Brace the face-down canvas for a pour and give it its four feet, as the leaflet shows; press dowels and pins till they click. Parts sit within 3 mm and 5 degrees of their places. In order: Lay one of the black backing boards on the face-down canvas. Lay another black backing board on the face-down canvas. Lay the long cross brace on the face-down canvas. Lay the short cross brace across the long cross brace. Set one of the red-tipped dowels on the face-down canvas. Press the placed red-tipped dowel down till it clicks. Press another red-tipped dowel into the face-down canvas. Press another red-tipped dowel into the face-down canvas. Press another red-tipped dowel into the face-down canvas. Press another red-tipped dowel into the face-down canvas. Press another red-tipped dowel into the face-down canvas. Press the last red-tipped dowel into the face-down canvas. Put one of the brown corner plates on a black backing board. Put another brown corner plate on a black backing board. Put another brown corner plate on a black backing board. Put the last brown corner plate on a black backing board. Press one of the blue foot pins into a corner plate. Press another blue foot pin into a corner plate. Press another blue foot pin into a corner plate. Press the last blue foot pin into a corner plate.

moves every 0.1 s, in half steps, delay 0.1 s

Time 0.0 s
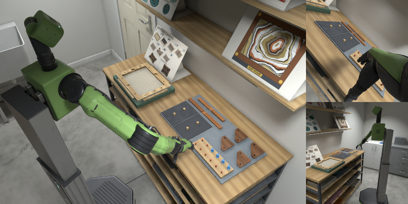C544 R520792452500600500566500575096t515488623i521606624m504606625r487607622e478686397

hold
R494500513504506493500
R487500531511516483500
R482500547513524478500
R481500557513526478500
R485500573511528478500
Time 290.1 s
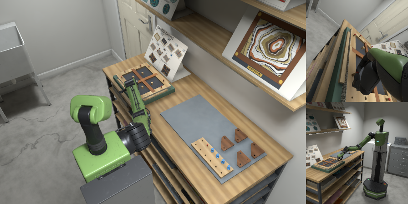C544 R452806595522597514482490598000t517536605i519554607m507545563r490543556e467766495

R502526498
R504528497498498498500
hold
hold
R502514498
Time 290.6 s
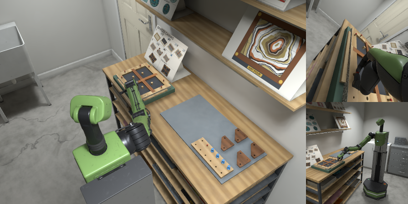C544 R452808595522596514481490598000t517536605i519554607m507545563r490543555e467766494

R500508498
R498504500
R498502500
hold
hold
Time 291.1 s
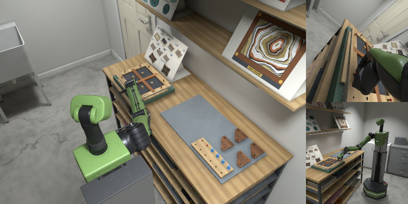C544 R452808595522597513481491598000t517536606i519554608m507545563r490543555e467766495

Rt502510495i502490494
Rt500500499i500499500
Rt500498500i500501500
Rt500497500i499503500
Rt500496502i499504500
Rt500493502i499509500m500499503r500499503
Rt500496500i499507500m500499506r500498506
Rt500499499r500497507
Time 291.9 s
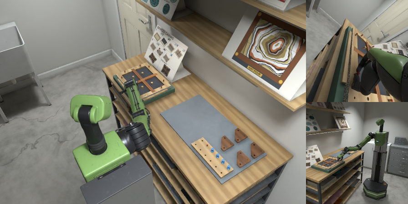C544 R452808595522597513481491598006t517531607i518559608m507545563r490543556e467766494

Rm499500506r500498506
Rm499500506r500500505
R500494500
R500486498
R500486498r500500501
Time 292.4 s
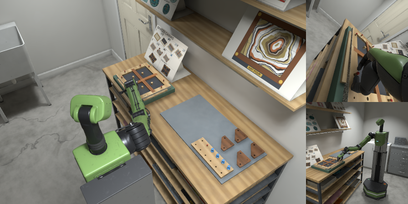C544 R452808595522597513481491598009t517530606i518564608m506544573r490540565e467766494

R500494500m500500501
R500498500500500500500
hold
hold
hold
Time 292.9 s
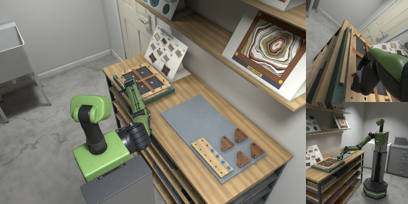C544 R452806595522597513481491598009t517530606i518564608m506544574r490540566e467766494

R500490500
R500480500
R499472492
R497470478500500498500
R495484454
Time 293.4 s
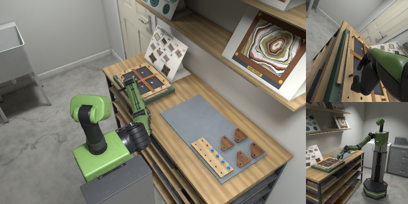C544 R452801594523596514481491598009t517530606i518564608m506544574r490540566e468766494

R494498432
R492506418498500498500
R491506412
R493506410
R494504418
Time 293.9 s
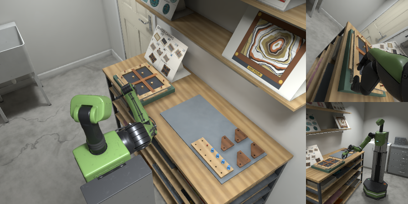C544 R450801573524596514481491598009t517530606i518564608m506544574r490540566e475779483

R495502450
hold
hold
R498502502498502500500
hold
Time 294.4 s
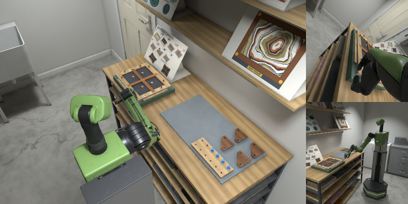C544 R449801565524596513481492598009t517530606i518564608m506544574r490540566e479784477

B499500499
B495500493
B486500480
B475501466
R507496493 B465501453
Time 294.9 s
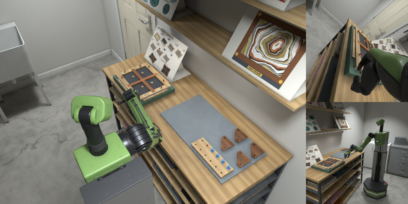C544 R458802562525596511485493599009t517530606i518564608m506544574r490540566e483784474

B458502443
B452503434
R499498498 B448503430
B445504428
B445504427
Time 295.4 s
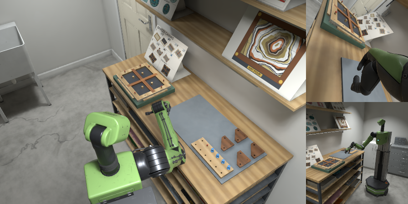C544 R515801524527596504512492599009t517530606i518564608m506544574r490540566e517784432

R501498497 B448503431
B452503438
B458503444
B466502455
R500500503 B475501469
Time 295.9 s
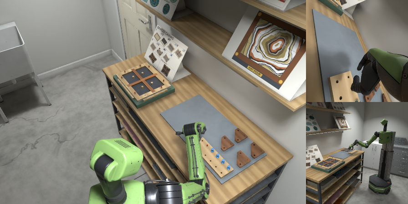C544 R555801480527596499534492594009t517530606i518564608m506544574r490540566e536784390

R497500505 B485501482
hold
R498502507
hold
hold
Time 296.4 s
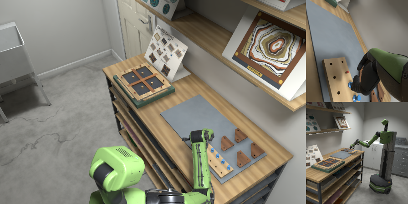C544 R559801475527596497537492593009t517530606i518564608m506544574r490540566e537784385

hold
R509514516500498500500 B500500500
R519532534
R518542532500496500500
R511546519500496500500
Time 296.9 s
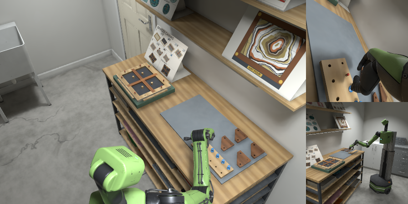C544 R562807480527596498535493593009t517530606i518564608m506544574r490540566e536782387

R505540506500496500500
R501532502
R500526500
R499520498500498500500
R499514498
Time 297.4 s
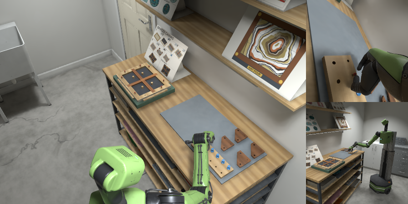C544 R563815480527596498533493594009t517530606i518564608m506544574r490540566e535784386

R500508500
R500504500
hold
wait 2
Rt500505501i500495500
hold
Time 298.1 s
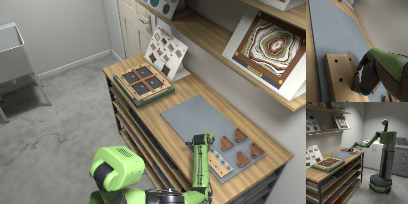C544 R563817480526596498533493594009t517530606i518564608m506544574r490540566e535784386

Rt500504500i500495500
Rt500502500i501495500
Ri501495500
Rt500501500i501494500
Rt500502500i500494500
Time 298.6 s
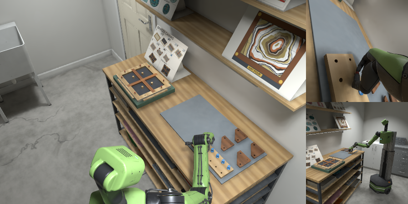C544 R563817480526596498533493594000t517535607i519556609m506544574r490540566e535784386

Rt500500498i500498498
Rt501504497i501496496m500500498r500500498
Rt501507496i501494495m500500497r500500497
R500494500m500500497
R499484498502500499500t501507497i501493497m500500497r500500497
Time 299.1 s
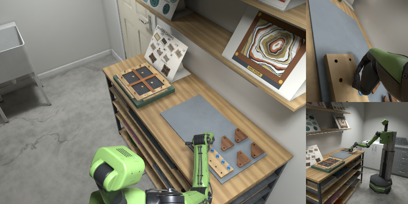C544 R563817480526596498533493594000t517536606i519554607m506544572r490540564e535784386

R499470498t501507497m500500497r500500497
R500460500500500497500m500500497
R511448501499504498500m500500497r500500497
R531442499499512498500
R554444495499520498500m500500497r500501497
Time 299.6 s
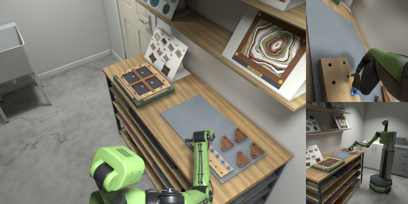C544 R565806480528596498535492593000t517536606i519554608m506544567r490540560e538781389

R576452490498526501500
R586456486500530503500m500500497r500501498
R583458483501530502500
R563468485501522502500
R529484491500510500500m500501499r500501499
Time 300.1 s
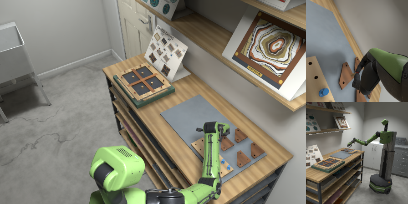C544 R585794477526596491557492582000t517536606i519554608m506544564r490542557e547771392

hold
R500500497
hold
hold
B501500501
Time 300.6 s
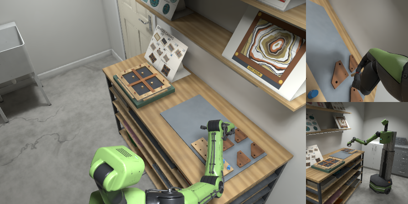C544 R587793476525596490559492580000t517536606i519554608m506545563r490543556e547771392

B505500507
B514500519
B524501533
R496504508 B533501546
R496502508 B541502555
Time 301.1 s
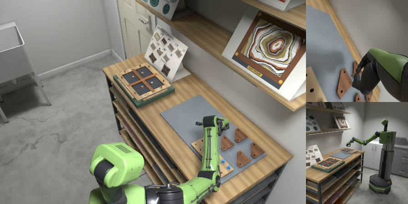C544 R578792488526596492555492583000t517536606i519554608m506545563r490543556e544771403

R498500504 B547503563
B551503569
R497500502 B553503571
B553504573
B550503571
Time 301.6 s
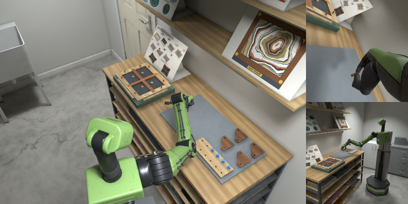C544 R533793540527596498533493594000t517536606i519554608m506545563r490543556e520771448

B547503563
B541502556
B534502546
R501498496 B525501534
R503498495 B516501520
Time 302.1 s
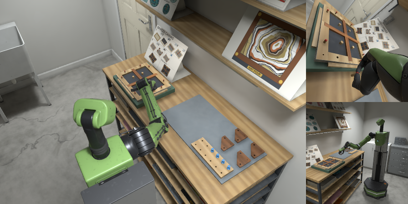C544 R476793578527596505508493599000t517536606i519554608m506545563r490543556e485771487

B506501508
R505496495
hold
hold
hold
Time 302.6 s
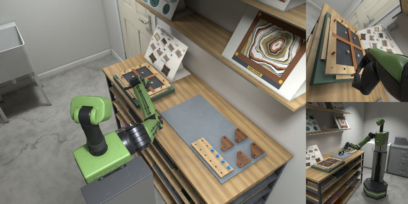C544 R472792580527596506507492599000t517536606i519554608m506545563r490543556e484771488

hold
hold
hold
hold
hold
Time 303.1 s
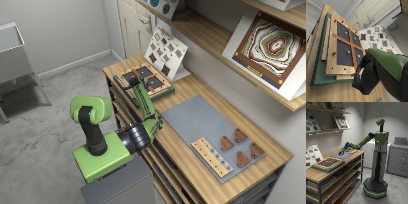C544 R471793580527596506506492600000t517536606i519554608m506545563r490543556e484771488

R496512531501498504500 B500500500
R496524557501496506500
R497536549501496506500
R496540527
R497526508502498502500
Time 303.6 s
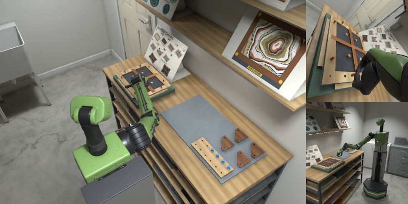C544 R470797589524597506505493600000t517536606i519554608m506545563r490543556e479767492

hold
hold
hold
R502508502
R504514501
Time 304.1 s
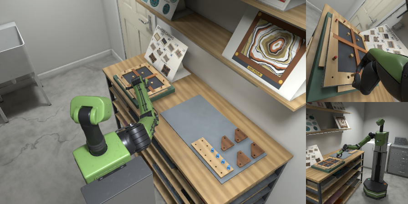C544 R470801590523597507504492600000t517536606i519554608m506545563r490543556e478767492

R502514500
R500512498
R498510500
R498508500500498500500
R500506500
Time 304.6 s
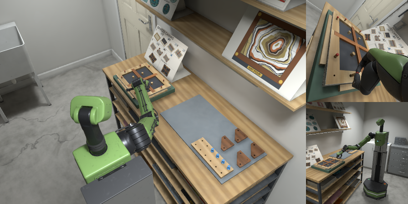C544 R471804590522597507504492600000t517536606i519554608m506545563r490543556e478768492

R500508500
hold
hold
R500502500
hold
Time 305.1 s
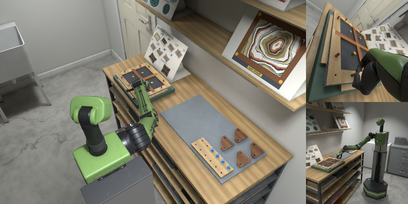C544 R470805590523597507503492600000t517536606i519554608m506545563r490543556e478768491

Rt501509496i502491494
R500506498t502515492i503486490m500500501r500500501
R500508498t503518489i504483487
R502512498t503519489i504482487r500501500
R502516498m500500499
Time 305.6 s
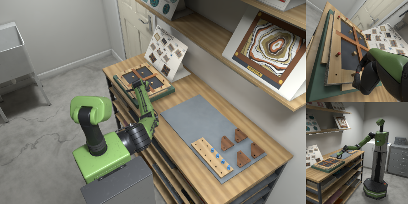C544 R470806590522597508503491600000t517536606i519554607m506545564r490543557e478768491

R502518498
R502520498
R504524497
R504528497
R504526497498498498500
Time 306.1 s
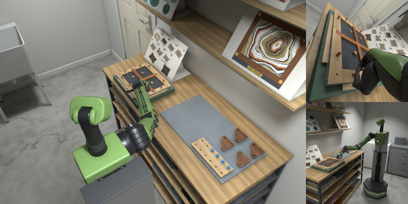C544 R470807590522597509503491600000t517536605i519554607m506545563r490544556e478769491

hold
R502512498
R502506498
R500504500
R500502500
